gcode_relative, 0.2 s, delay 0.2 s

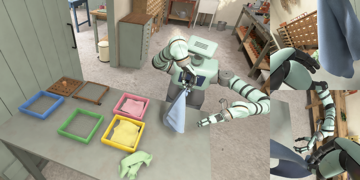R 613 -59 397, 45 0 -89, -38 91 -19, 0, tips 12 36 102, 18 46 105, 4 46 103. L 605 74 178, -8 -56 -83, -80 53 -29, 28, tips 13 -19 104, 18 -60 105, 4 -60 105. Base. Camera 1267 -119 858, -74 -22 -63, -32 94 4

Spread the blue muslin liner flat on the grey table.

T2 G91 G1 X-6.4 Y-5.5 Z-1.5 A-3.6 B4.6 C4.2 S28.6
